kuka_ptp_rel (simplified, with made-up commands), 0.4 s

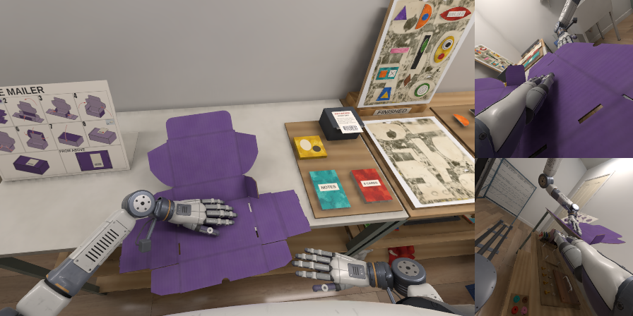R joints -33 26 12 92 102 -77 -113, 228 -258 761, 14 48 -86, 24 83 50, 28, tips 55 104 74, 27 141 100, 4 153 102, -17 145 98, -39 121 88. L joints 11 31 -37 96 79 -62 -70, 395 70 811, 0 -25 -97, 0 97 -25, 32, tips 56 -104 74, 26 -145 95, 4 -156 98, -18 -146 95, -40 -123 85. Torso joints 798. Base. Head -6 52. Camera 124 -9 1502, 61 -6 -79, -10 -100 0

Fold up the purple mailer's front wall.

R: PTP_REL {A1 -5.44, A2 -8.86, A3 -7.00, A4 11.02, A5 -9.58, A6 10.44, A7 5.11}
R: GRIP(28.6)
L: PTP_REL {A1 0.05, A2 -0.14, A3 -0.05, A4 -0.88, A5 0.28, A6 0.13, A7 -0.79}
L: GRIP(18.6)
L: SET_index({index_x 0.9, index_y 0.9, index_z 0.2})
L: SET_middle({middle_x 0.6, middle_y -0.3, middle_z 0.9})
L: SET_ring({ring_x 0.4, ring_y -1.1, ring_z -1.2})
